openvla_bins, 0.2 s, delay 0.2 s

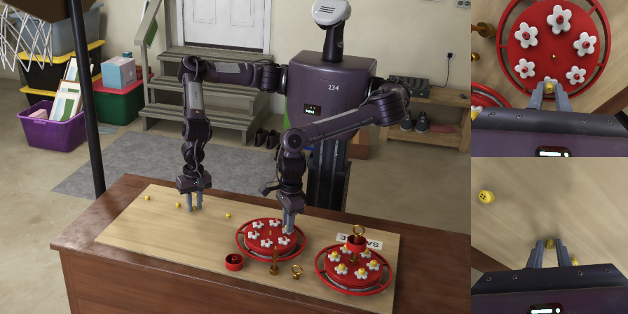R -140 169 1687, -1 89 46, -90 20 -39, 23. L 161 210 1513, -1 89 46, -28 -45 85, 21. Base. Camera 954, 1 -89 -46

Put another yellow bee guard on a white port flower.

128 127 127 128 128 128 1 128 127 127 128 128 128 65 128 128 128
